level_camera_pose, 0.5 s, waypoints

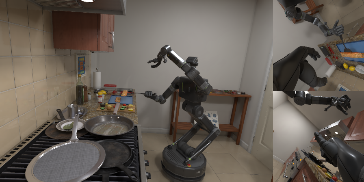R 168 449 1667, -6 43 -90, 4 -90 -44, 0, tips 65 95 80, 23 47 56, 5 41 54, -12 39 51, -28 40 56. L 142 93 1609, -85 40 35, -52 -49 -70, 66, tips 15 -6 124, 24 -88 125, 6 -87 126, -10 -40 66, -22 -39 60. Base. Camera 1417, 1 22 98, 100 -6 0
R542612667494543410504410456000t500500500i500500500m500500500r500500500l500500500 L536523652415540535448451430066t500500500i500500500m500500500r500500500l500500500 B500500500

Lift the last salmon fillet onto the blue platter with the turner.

R541619663494544410501410456000i500502500m500504498r500502498l500501499 L536523652415540535448451430067
